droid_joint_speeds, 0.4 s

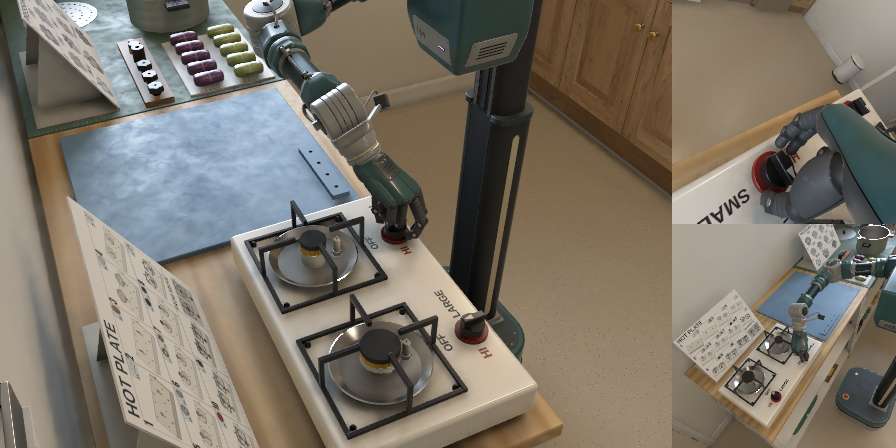R joints 80 -8 -91 82 101 -58 -35, 341 308 962, -1 0 -100, -50 87 0, 47, tips 15 16 125, 24 78 126, 6 78 125, -10 41 63, -21 39 57. Torso joints 720. Base. Camera 831 1126 1767, -32 -69 -65, -90 43 -2

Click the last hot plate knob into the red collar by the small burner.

[0.18, -0.01, 0.20, 0.04, 0.10, -0.18, 0.10, 0.51, 0.000, 0.000, 0.000, 0.000, 0.000, 0.000, 0.000, 0.000, 0.000, 0.000, -0.003, 0.005, 0.000, 0.001, 0.007, 0.000, 0.000, 0.000, 0.000]
